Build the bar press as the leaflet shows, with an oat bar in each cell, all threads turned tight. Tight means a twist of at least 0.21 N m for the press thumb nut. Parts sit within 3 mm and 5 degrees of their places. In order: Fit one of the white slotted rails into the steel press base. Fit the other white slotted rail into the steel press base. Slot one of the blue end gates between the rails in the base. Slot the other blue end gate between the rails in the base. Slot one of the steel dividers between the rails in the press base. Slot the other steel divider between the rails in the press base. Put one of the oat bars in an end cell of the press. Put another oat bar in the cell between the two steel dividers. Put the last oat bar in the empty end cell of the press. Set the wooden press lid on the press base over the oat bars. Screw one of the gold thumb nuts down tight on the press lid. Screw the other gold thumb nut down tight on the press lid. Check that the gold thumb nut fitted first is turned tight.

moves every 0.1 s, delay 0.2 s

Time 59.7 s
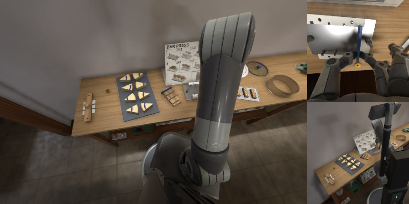C562 R605669367510599496599490513001t500486675i530595676m500510678r470595676e544543311

hold
R500501500
hold
hold
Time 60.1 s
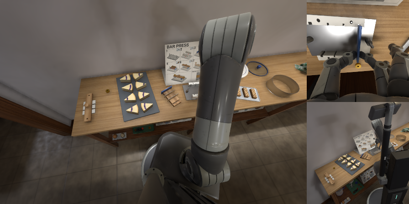C562 R605671367510599497599490512001t500486675i530595676m500510678r470595676e544543311

R500501500
R500503499
R500505500499500500500
R500505500498500500500
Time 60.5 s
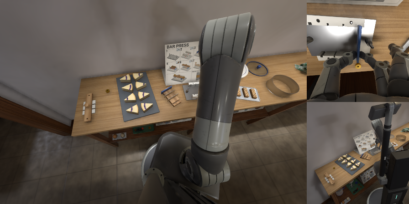C562 R605671367511599497599490512001t500486675i530595676m500510678r470595676e544543312

R500503500
R500501500
hold
hold
